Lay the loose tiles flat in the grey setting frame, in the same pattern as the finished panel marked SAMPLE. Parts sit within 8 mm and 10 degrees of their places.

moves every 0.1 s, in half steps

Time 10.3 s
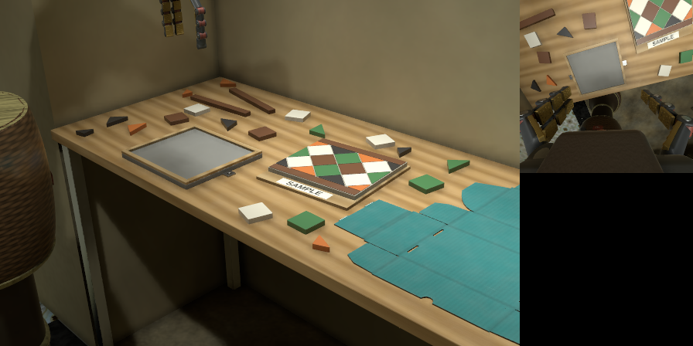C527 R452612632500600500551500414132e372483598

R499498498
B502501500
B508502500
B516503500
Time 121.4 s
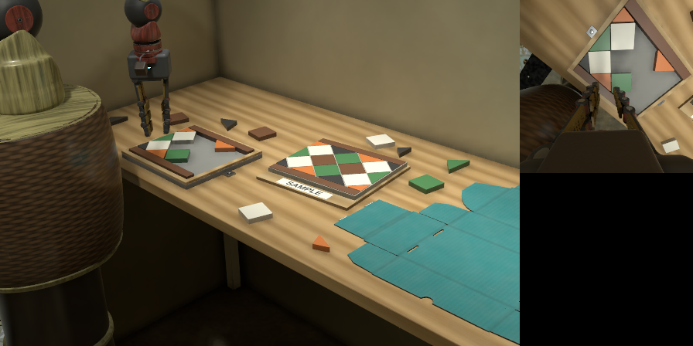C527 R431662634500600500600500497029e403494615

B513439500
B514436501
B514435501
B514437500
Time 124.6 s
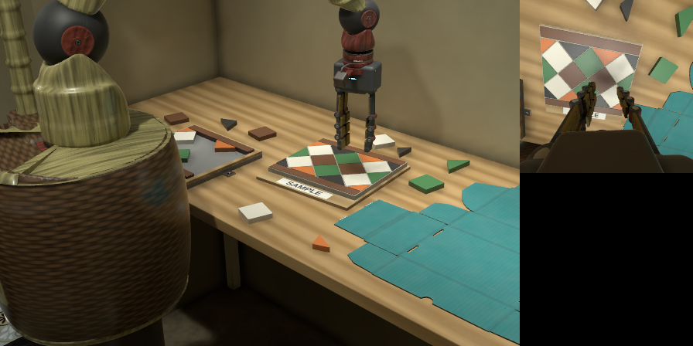C527 R546664605499600500587501450044e481513577

R598502514500518498500
R598504514499518498500
R599504516499518498500
R599506516500518498500
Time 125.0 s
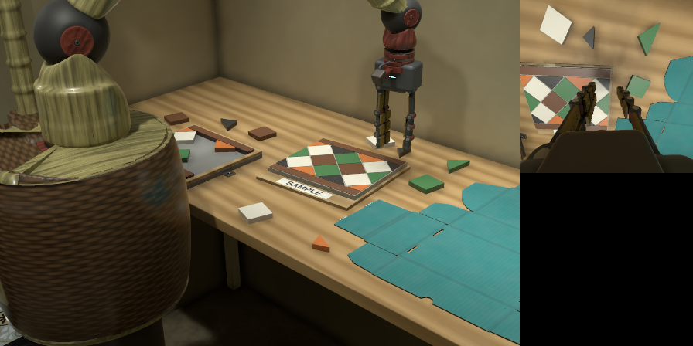C527 R568666609499600500579500439044e493524579

R597508516500518498500
R597510516500518498500
R595514515501518496500
R589520514501518496500
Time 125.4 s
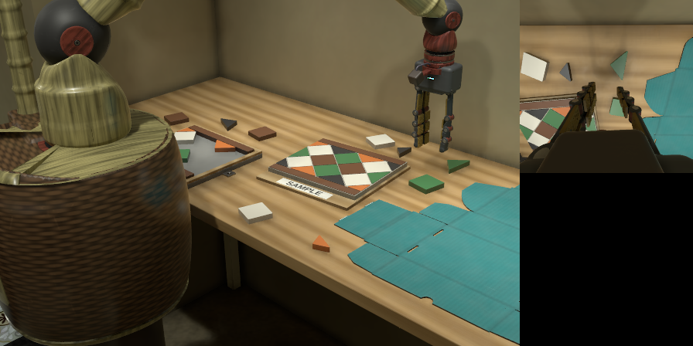C527 R589669612499600500570500429044e504540581

R579524513500518498500
R555526509500516498500
R532528506501514496500
R512520503501510496500
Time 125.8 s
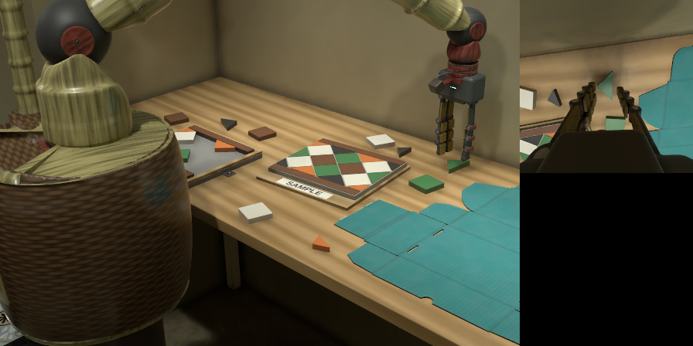C527 R600676614500600500561500421044e511556582

R500510500500506498500
hold
hold
hold
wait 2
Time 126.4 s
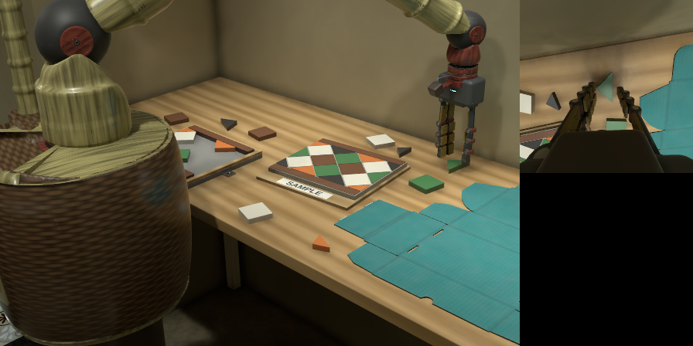C527 R600677614500600500560500420044e512558582

R494496501
hold
hold
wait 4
R498504501
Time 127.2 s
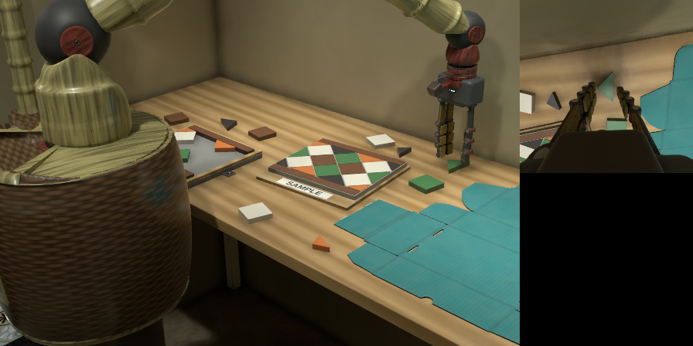C527 R600677614500600500560500420044e511558582

R499512504500502500500
R500514502
R498508500500500498481
R498502500
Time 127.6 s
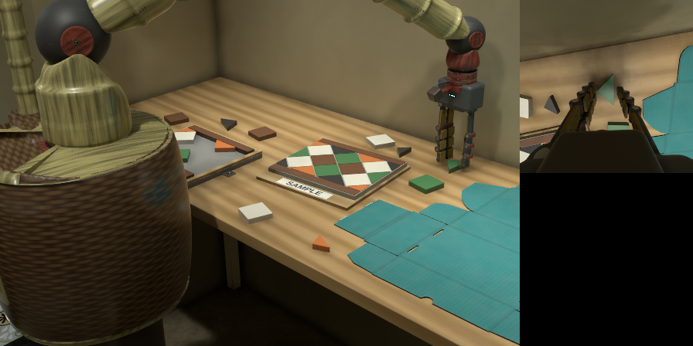C527 R600681614500600500559500419044e512560583

hold
R496498499
hold
hold
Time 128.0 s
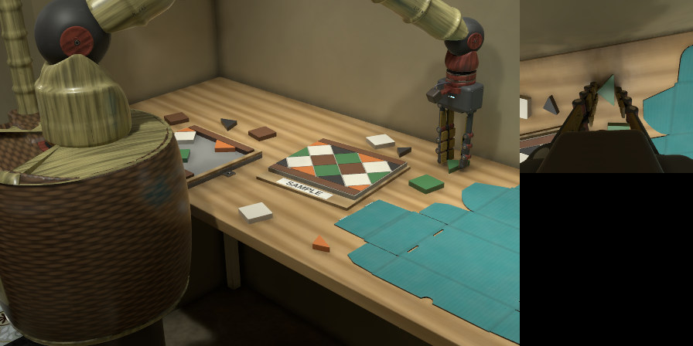C527 R600681614501600500559500420034e512560583

hold
hold
hold
R498486500500500500490
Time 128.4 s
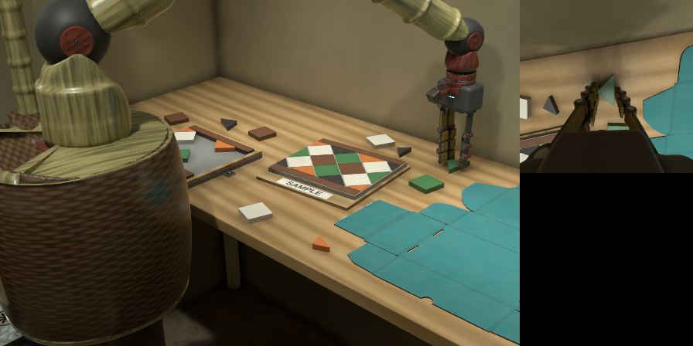C527 R600681614500600500559500420033e512560583

R496474499
R487456501
R471446501
R444442503
